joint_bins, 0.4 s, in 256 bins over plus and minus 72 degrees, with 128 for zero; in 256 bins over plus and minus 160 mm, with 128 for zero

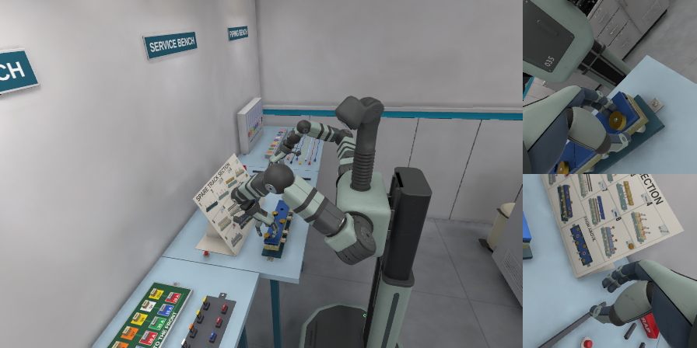R joints 165 82 39 112 71 -15 -81, 433 -371 146, 0 0 -100, 90 43 0, 32, tips 13 17 105, 20 61 105, 5 62 105, -8 34 55. L joints 135 -2 30 92 0 -78 -145, 389 41 83, 0 0 -100, 100 9 0, 36, tips 13 -15 104, 20 -63 105, 5 -63 105, -8 -34 56. Torso joints 672. Base. Camera 143 886 842, 25 -84 -48, -97 -25 -6

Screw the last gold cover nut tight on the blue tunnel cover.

128 129 128 128 129 128 127 101 128 128 128 128 128 128 128 128 128 128 128 128 125 167 147 154 145 175 187 114 128 128 128 128 128 128 128 128 128 128 128 128 128 128 128 128
